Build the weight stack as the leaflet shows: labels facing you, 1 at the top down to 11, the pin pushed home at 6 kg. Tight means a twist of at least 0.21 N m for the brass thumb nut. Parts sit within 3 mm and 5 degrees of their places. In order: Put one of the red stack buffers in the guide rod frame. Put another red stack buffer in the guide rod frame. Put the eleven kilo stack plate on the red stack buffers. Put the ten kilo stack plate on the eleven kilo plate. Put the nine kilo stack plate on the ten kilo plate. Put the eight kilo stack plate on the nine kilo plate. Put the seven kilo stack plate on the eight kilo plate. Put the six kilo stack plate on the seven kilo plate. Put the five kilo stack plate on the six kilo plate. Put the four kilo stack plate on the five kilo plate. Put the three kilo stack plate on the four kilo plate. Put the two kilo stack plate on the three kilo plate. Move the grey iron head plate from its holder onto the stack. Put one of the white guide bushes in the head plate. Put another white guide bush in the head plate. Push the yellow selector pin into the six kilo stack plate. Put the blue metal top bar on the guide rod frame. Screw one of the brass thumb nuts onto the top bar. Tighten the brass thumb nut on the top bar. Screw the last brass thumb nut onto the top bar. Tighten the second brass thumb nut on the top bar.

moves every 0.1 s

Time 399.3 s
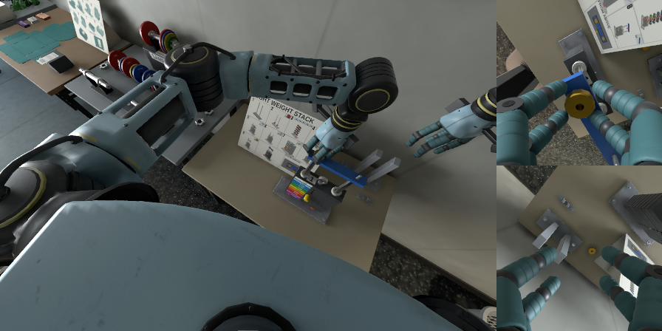C563 R619597313500600500402500482044t518470631i519530631m481530631r481470631e616554238 L546602311500600500583500556026t519522632i519479631m481479631r481521631e470550320

L499499499500429500500r500501500
L499499499500429500500i500501500r500499500
L499499499500429501500
L498500499500429501500r500499500e504501498
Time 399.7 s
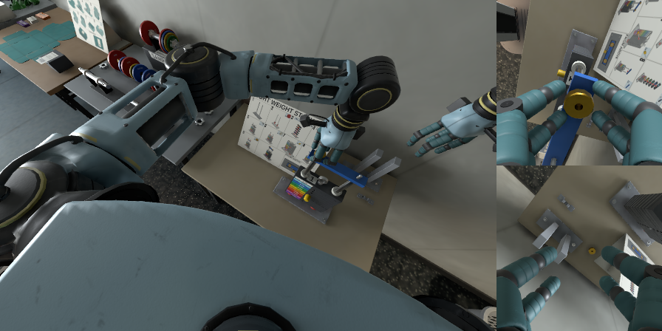C563 R619597313500600500402500482044t518470631i519530631m481530631r481470631e616554238 L546602311500600500517500598026t519521631i519479631m481479631r481522631e470550320

L498499499500429500500
L498499499501428500500
L498499499500428500500
L499500499500429500500e503501499
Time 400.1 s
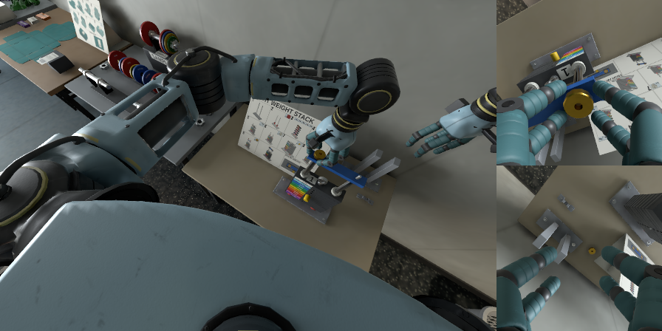C563 R619598313500600500402500482044t518470631i519530631m481530631r481470631e616555238 L546602311499600500440499580026t519521631i519479631m481479631r481521631e471552320

L499500500500429500500
L499500500500429500500
L498499499500429500500
L498499499500429500500
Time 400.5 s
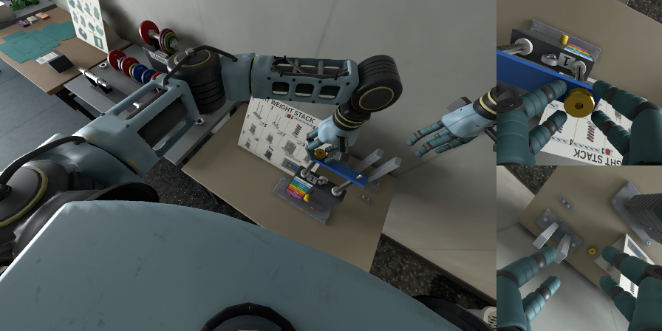C563 R619597313500600500402500482044t518470631i519530631m481530631r481470631e616554238 L547601311499600499401499512026t519521631i519479631m481479631r481521631e471552320

L498499499501429500500e499501500
L498499500501428500500
L498499500501428500500
L498499499500429500500
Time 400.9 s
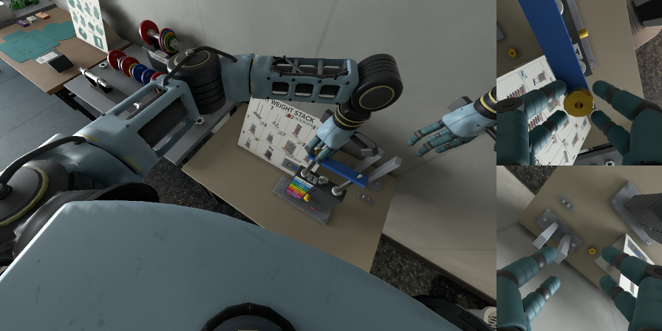C563 R619596313500600500402500482044t518470631i519530631m481530631r481470631e616554238 L546601311499600499423499436026t519521631i519479631m481479631r481521631e471552320

L498500499500429499500
L498500499500429500500e499502500
L498500499500429500500
L499499499500429500500
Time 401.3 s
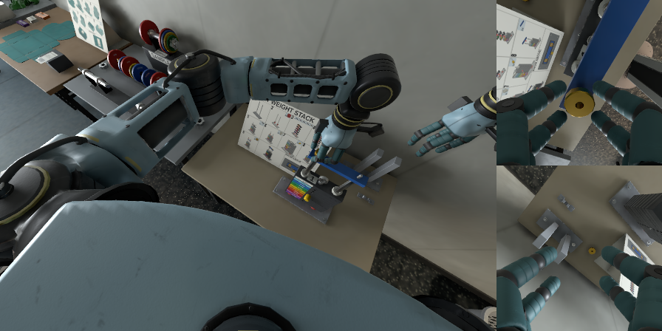C563 R619596313500600500402500482044t518470631i519530631m481530631r481470631e616554238 L546601311500600499494499400025t519521631i519479631m481479631r481521631e470553320

L499499499501429500500
L499499499501429500500
L498499499501429500500
L498500499500441500500
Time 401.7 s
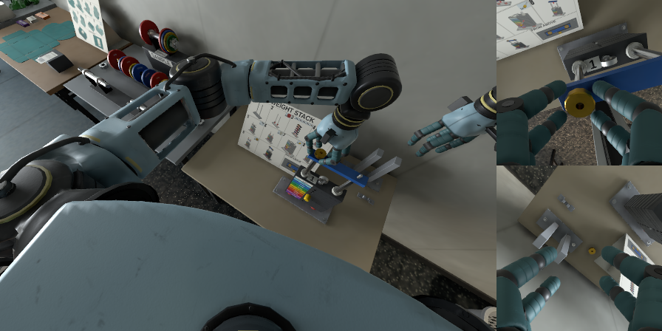C563 R619596313500600500402500482044t518470631i519530631m481530631r481470631e616554238 L547601311500600500568500427025t519521631i519479631m481479631r481521631e471555319

L498500499500462500500
hold
hold
hold
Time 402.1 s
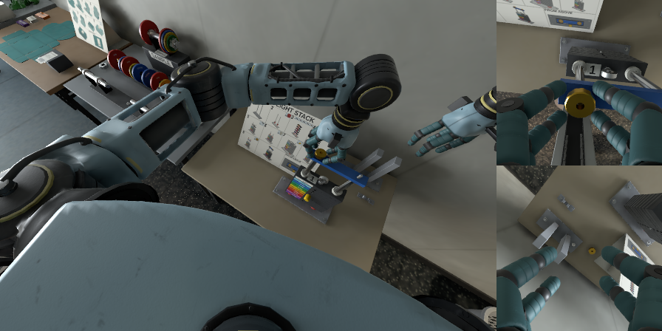C563 R619596313500600500402500482044t518470631i519530631m481530631r481470631e616554238 L546601311500600500588500453025t519521631i519479631m481479631r481521631e471556319

hold
L498500499500501500500t500495500i500505500m500505500r500495500
L498500499500502500500
L498500499500504500500t500495500i500505500r500495500
L499500500500506499500t500495500i500505500m500505500r500495500
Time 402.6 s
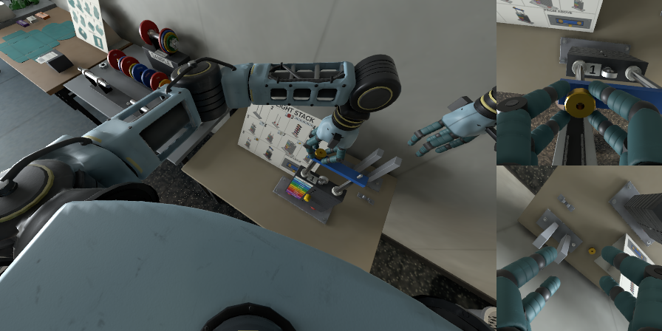C563 R619596313500600500402500482044t518470631i519530631m481530631r481470631e616554238 L546601311500600500587500451017t519517631i519483631m481483631r481517631e471556319

L499500500500509499500m500505500r500495500e501497500
L498500500500514500500t500493497i500511496m500510496r500489496
L498499499500531500500t500487494i500519491m500519491r500481491
L498499499500549500500t500492496i500512494m500512494r500488494
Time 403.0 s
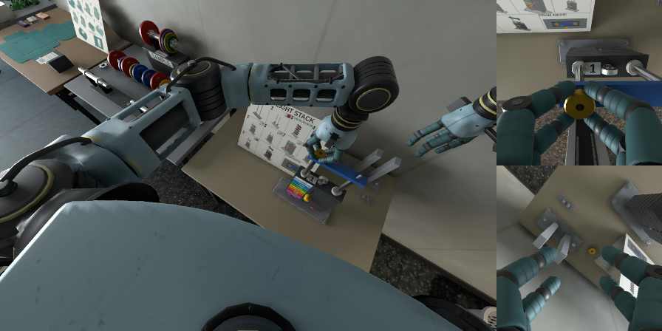C563 R619597313500600500402500482044t518470631i519530631m481530631r481470631e616554238 L546602311500600500578500438006t519512630i519489630m481488630r481512630e470556319

L498498499500563500500
L498498499500569499500t499494497i500511494m500511495r500487494e501492501
L498498499500570499500t499492496i500515492m500514493r500484492
L498498499500571499500t499490495i500517491m500516492r500481490
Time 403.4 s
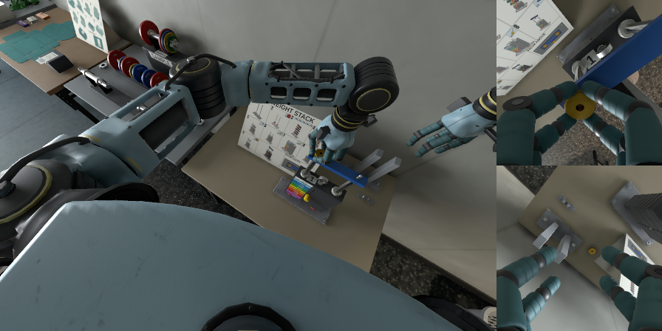C563 R619597313500600500402500482044t518470631i519530631m481530631r481470631e616554237 L546602311500600499516499401003t519510629i519490629m481490629r481511630e470554319

L498498499500571500500t499489495i500518490m500518491r500480489
L498498499500571500500i500519489m500518490r500479489
L498498499500570500500t499489495i500520489m500518490
L497497499500570500500i500519489r500480489e501494500
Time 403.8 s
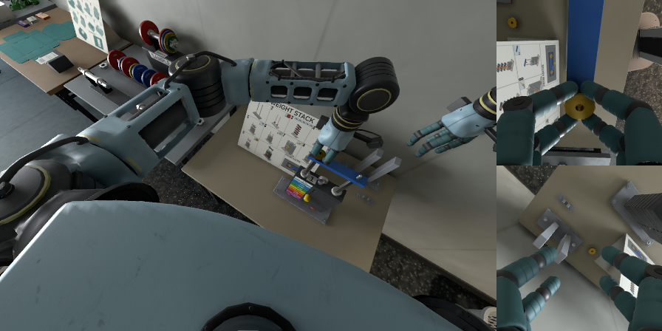C563 R619597313500600500402500482044t518470631i519530631m481530631r481470631e616554237 L546602311500600499440499420002t519509628i519491629m481491628r481510629e470554319

L497497499500571500500t499490495i500518490m500516491r500481490
L497497499500571500500
L497497499500571500500t499492496i500517491m500515492r500483491
L497497499500571500500e501494500
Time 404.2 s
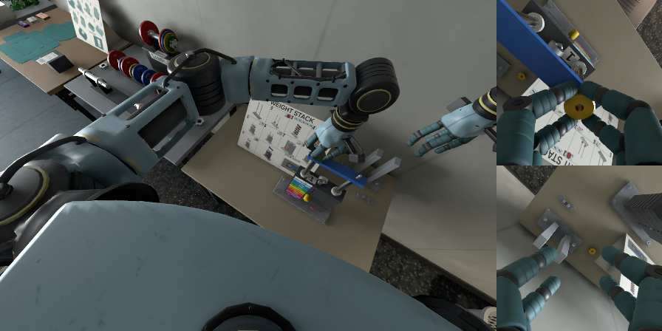C563 R619597313500600500402500482044t518470631i519530631m481530631r481470631e616554237 L546602310499600500401499488001t519508628i519491629m481491628r481510629e470552319

L497497499500571500500
L497497499500571500500
L497497500500570500500
L497497500500570500500
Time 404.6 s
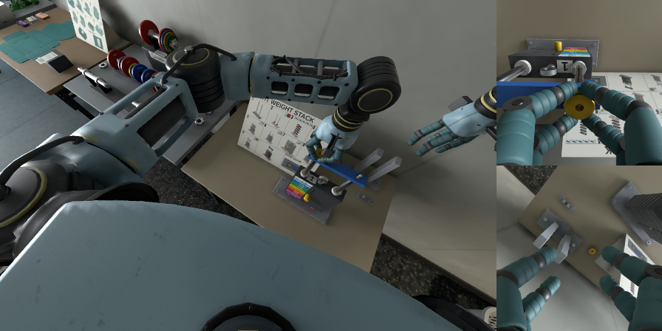C563 R619596313500600500402500482044t518470631i519530631m481530631r481470631e616554238 L546602310499600500423499563002t519508628i519491629m481491628r481510629e470551320

L497497500500571500500e503496499
L497497500500571500500
L497497500500571500500
L497497500500571500500
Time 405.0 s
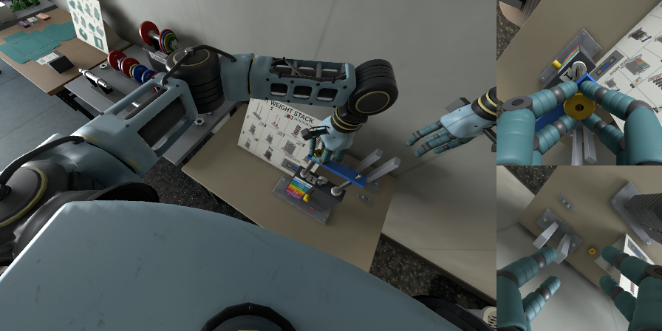C563 R619597313500600500402500482044t518470631i519530631m481530631r481470631e616554238 L546603311499600500492500600002t519508628i519491629m481491628r481510629e470551320

L498497500500571500500e500494500
L498497500500571500500
L498497500500570500500
L498497500500570500500
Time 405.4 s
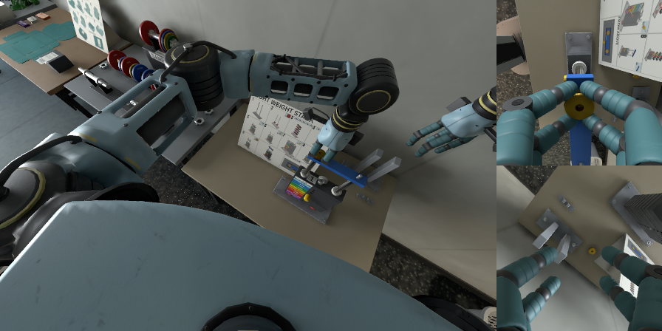C563 R619597313500600500402500482044t518470631i519530631m481530631r481470631e616554238 L546602311500600500567500575002t519508628i519491629m481491628r481510629e470549320

L498497500500570500500
L498497500500567499500
L498497500500549499500
hold
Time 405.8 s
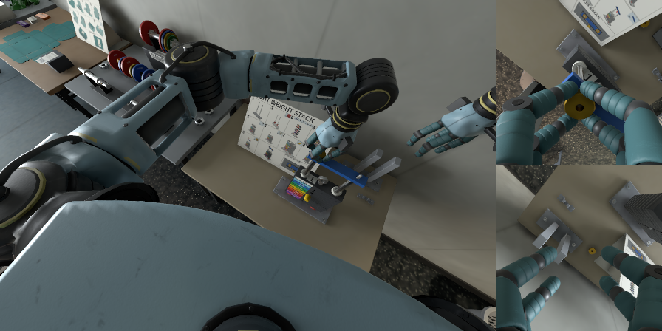C563 R619597313500600500402500482044t518470631i519530631m481530631r481470631e616554238 L546602311500600500600500510002t519508628i519491629m481491628r481510629e470550320

hold
hold
hold
hold
L498497500500495500500t499494497i500514493m500512494r500485493e500494500
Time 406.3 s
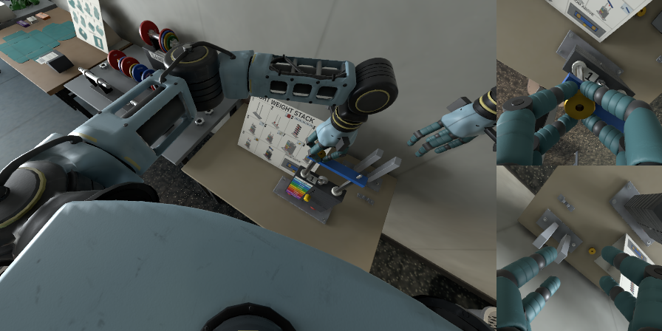C563 R619597313500600500402500482044t518470631i519530631m481530631r481470631e616554238 L546602311500600500600500501002t519508628i519491629m481491628r481510629e470550320

L498497500500487500500t499501500i500504498m500503499r500495498e500495500
L498497500500468500500t499509502i500493501m500492502r500507501
L498497500500450500500t499511502i500488502m500488502r500511501
L498497500500436500500t500511502i500487502m500488502r500511501
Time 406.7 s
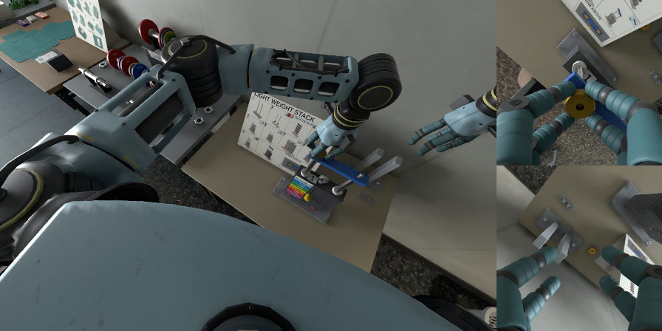C563 R619595313500600500402500482044t518470631i519530631m481530631r481470631e616554238 L546600311500600500596500529013t518516630i519486630m481486630r481515630e470547320

L498499499500430500500m500491501r500509501
L499500499500429500500t500502501i500496501m500496501r500504501
L499500498501429500500i500500501m500499500r500500501e504501498
L499500499500429501500t500499500i500501500m500501500r500499500
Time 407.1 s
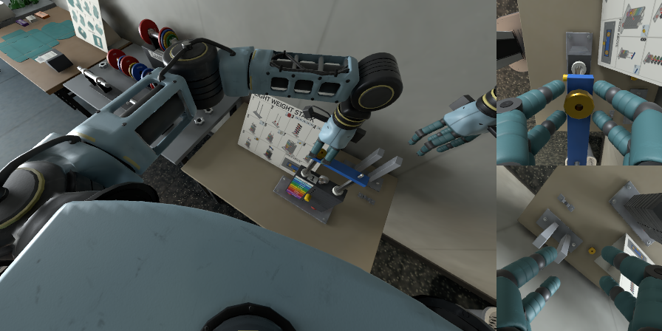C563 R619596313500600500402500482044t518470631i519530631m481530631r481470631e616554238 L547601311500600500546500589028t519522631i519478631m481478631r481523631e470549320

L498499499500429500500
L498500499500429500500e502501499
L498499500500429500500
L499499500500428500500
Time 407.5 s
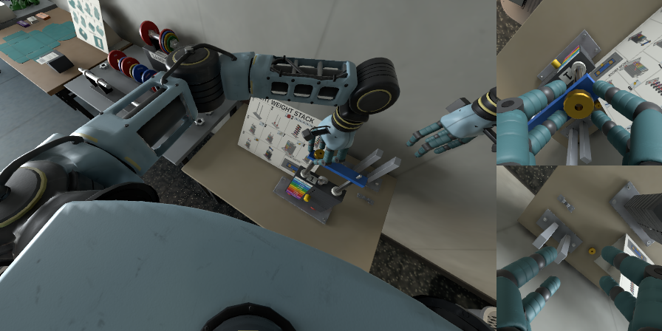C563 R619597313500600500402500482044t518470631i519530631m481530631r481470631e616554238 L546602311499600500468500595026t519521631i519479631m481479631r481521631e471550320

L499499499500428500500
L499499499500428500500e502502499
L498499499500429500500
L498500499500429500500
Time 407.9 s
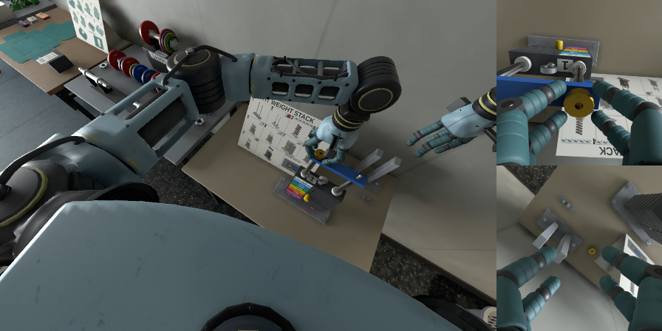C563 R619597313500600500402500482044t518470631i519530631m481530631r481470631e616554238 L547602311499600500409499541026t519521631i519479631m481479631r481521631e471551320

L498500500500429500500
L498500499500429500500e500501500
L498499499500429500500
L498499499501429500500
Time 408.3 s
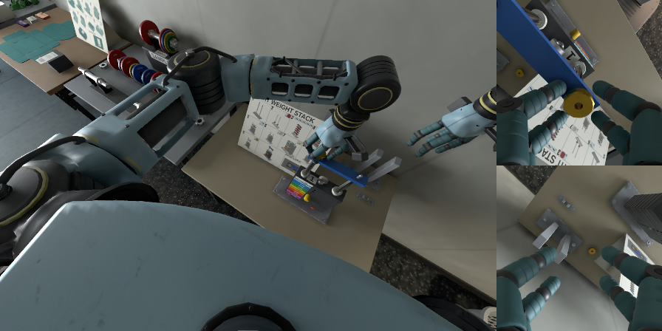C563 R619596313500600500402500482044t518470631i519530631m481530631r481470631e616554238 L547601311499600499407499462026t519521631i519479631m481479631r481521631e471552320

L498499499500429500500
L498499499500428500500
L499499500500428500500
L498499500501429500500e501503499
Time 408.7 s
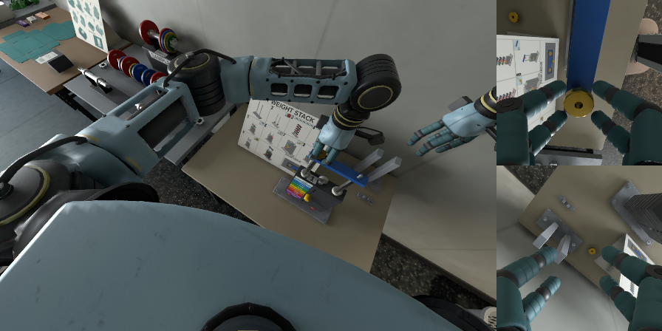C563 R619596313500600500402500482044t518470631i519530631m481530631r481470631e616554238 L546601311500600499464499407026t519521631i519479631m481479631r481521631e471553320

L498500499501429500500
L498500499501429500500
L499500499500429500500e501503499
L499499499500429500500
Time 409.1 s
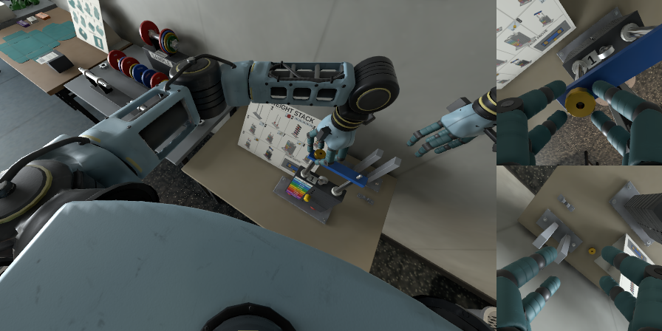C563 R619597313500600500402500482044t518470631i519530631m481530631r481470631e616554238 L546602311500600500543500410026t519521631i519479631m481479631r481521631e471555319

L499499499500432500500
L498499499500451500500
L498500499501473500500
hold
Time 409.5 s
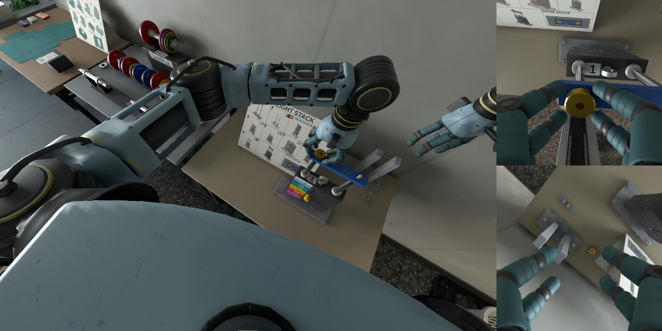C563 R619597313500600500402500482044t518470631i519530631m481530631r481470631e616554238 L546602311500600499587500451026t519521631i519479631m481479631r481521631e471556319

hold
hold
hold
L498500499500501499500t500495500i500505500m500505500r500495500
L498500499500502499500
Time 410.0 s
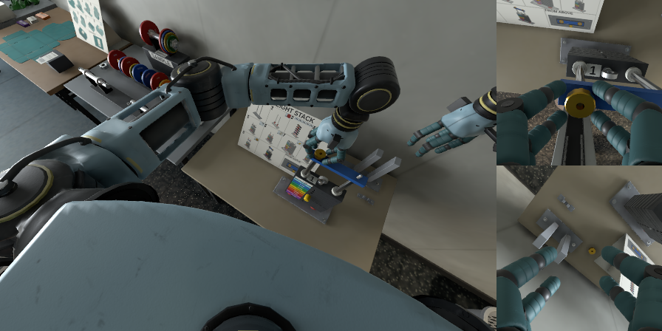C563 R619597313500600500402500482044t518470631i519530631m481530631r481470631e616554238 L546602311500600500588500453024t519520631i519480631m481479631r481521631e471556319

L498500499500504500500t500495500i500505500
L499500499500505500500t500495500i500505500m500505500r500495500
L499499499500509500500t500499500i500501500m500501500r500499500
L499499499500515500500t500492497i500512496m500512496r500488496
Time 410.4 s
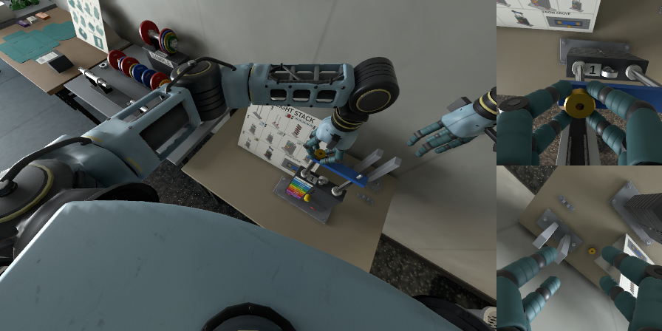C563 R619597313500600500402500482044t518470631i519530631m481530631r481470631e616554238 L547602311500600500585500448013t519515631i519485631m481485631r481515631e471556319

L498499500500532500500t500484492i500524488m500524488r500476488
L498500500500549500500t500488494i500519491m500519491r500481491
L498499500500562500500t500490495e499493501
L498498499500568500500t499491496i500516492r500485492
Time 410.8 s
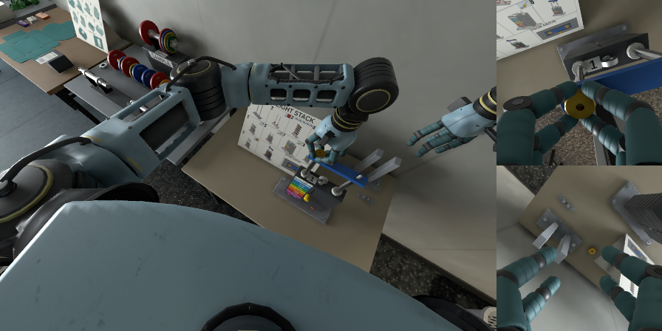C563 R619597313500600500402500482044t518470631i519530631m481530631r481470631e616554238 L546602311500600500553500415003t520510629i519491629m481492628r481510629e470556319

L498498499500570500500t499490495i500518490m500515492r500483491
L498498499499571500500t499489495i500519489m500516491r500482490
L498498499499571500500i500519490
L498498499499571500500i500518490e501494500
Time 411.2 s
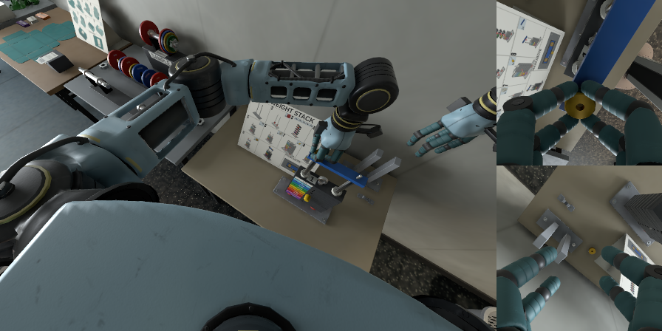C563 R619597313500600500402500482044t518470631i519530631m481530631r481470631e616554237 L546602311500600499476499403002t520509629i519491629m481492628r481509629e470554319

L498498499500571499500m500515492r500483491
L498498499500571500500
L498498499500570500500t498491496i500517491
L497498499500570500500
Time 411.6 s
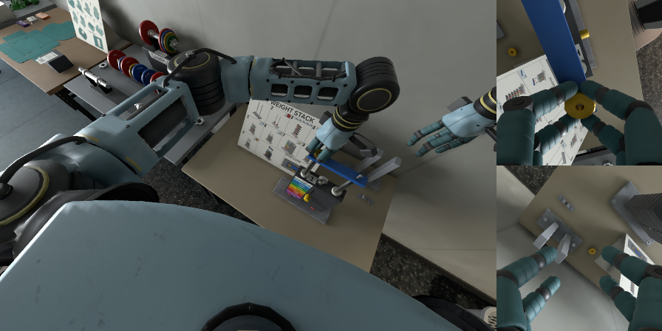C563 R619597313500600500402500482044t518470631i519530631m481530631r481470631e616554237 L546602311499600499413499450002t520509628i519491629m481492628r481509629e470552319

L497498499500571500500m500514493r500484492e500495500
L497498499500571500500r501485492
L497498499500571500500t499492496i501516491m501513493
L497498499500571500500i501516492m501513493r501486493
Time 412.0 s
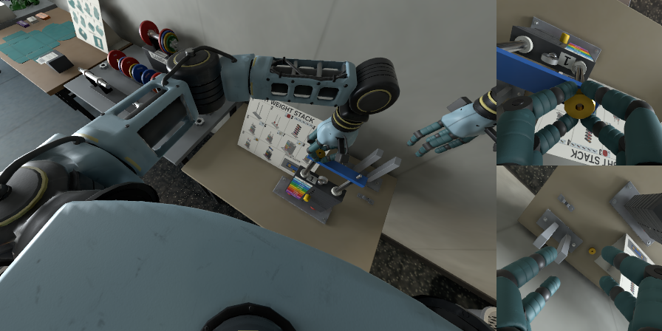C563 R619597313500600500402500482044t518470631i519530631m481530631r481470631e616554238 L546602311499600500404499528002t519509629i519491629m481492629r481509629e470551320

L497498499500571500500i501516492m501513493r501486493
L497498499500571500500e501494500
L497498499500570500500
L497498500500570500500
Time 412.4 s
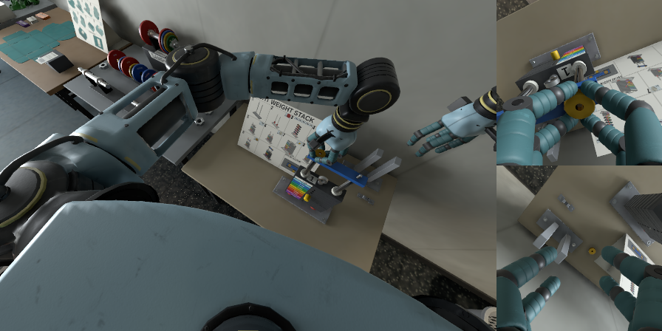C563 R619596313500600500402500482044t518470631i519530631m481530631r481470631e616554238 L546602310500600500454500589002t520509629i519491629m481492629r481509629e470550320

L497498500500571500500
L497498500500571500500
L497498500500571500500e500496500
L497498500500570500500
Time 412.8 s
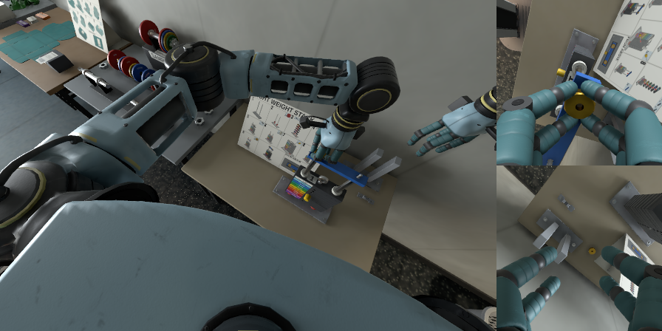C563 R619596313500600500402500482044t518470631i519530631m481530631r481470631e616554238 L546602311500600500532500595002t520509629i519491629m481492629r481509629e470550320

L497498500500571500500i501517491m501514493r501485493
L497497500500571500500
L498497500500571499500e500496500
L498497500500567499500
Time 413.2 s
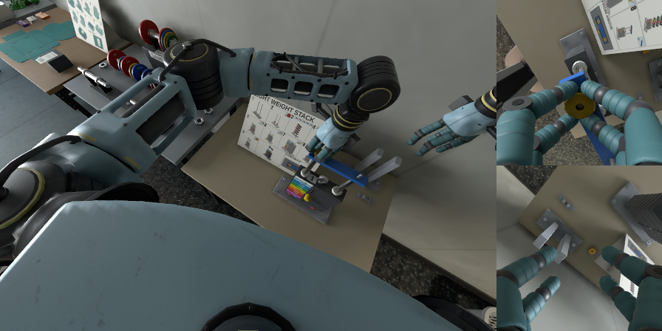C563 R619596313500600500402500482044t518470631i519530631m481530631r481470631e616554238 L546602311500600500591500542002t520509629i519491629m481492629r481509629e470549320

L498497500501548499500i501516491m501513493r501485492
L498498500501527500500
Li501516491m501513493r501485492
Li501516491m501513493r501485492
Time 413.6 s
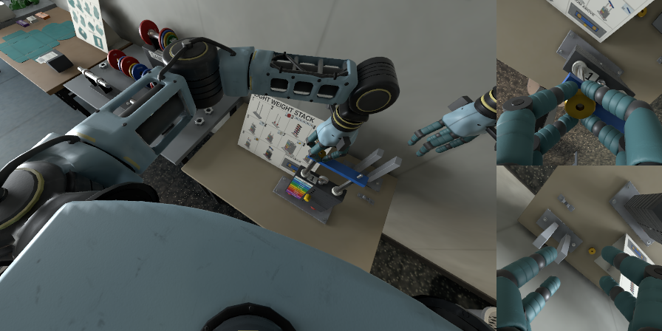C563 R619596313500600500402500482044t518470631i519530631m481530631r481470631e616554238 L546602311500600500600500501002t520509629i519491629m481492629r481509629e470548320

Lt498492496i501516491m501513493r501485492
Li501516491m501514493r501484492
L498497500500497499500t499496498i501509496m501507497r501492496
L498497500500492499500t501500500i500499500m500500499r500501500
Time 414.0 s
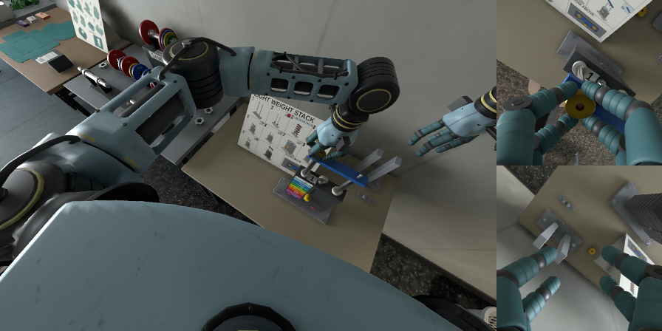C563 R619596313500600500402500482044t518470631i519530631m481530631r481470631e616554238 L546602311500600500600500501003t519510629i519491629m481492629r481509629e470548320

L498497500500478500500t500502500i500498500m500498500r500502500
L498498500500459500500t500503500i500496500m500496500r500504500
L499498500500442500500t499507501i500493501m500492501r500507501
L499499500500432500500t499509501i500491501m500490501r500509501e501501499
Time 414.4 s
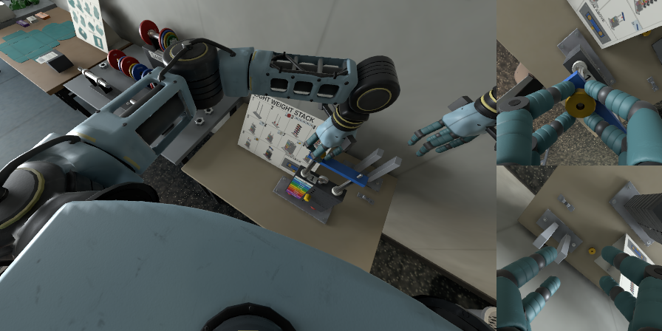C563 R619596313500600500402500482044t518470631i519530631m481530631r481470631e616554238 L546601311500600500593500537011t520514629i519487629m481487629r481514629e470549320

L498499500500429500500t499509502i500490502m500489502r500509502
L498500499500429500500t499504501i500495501m500495501r500506501
L498500499500429500500m500498501r500502501
L499500498500429500500e502500499
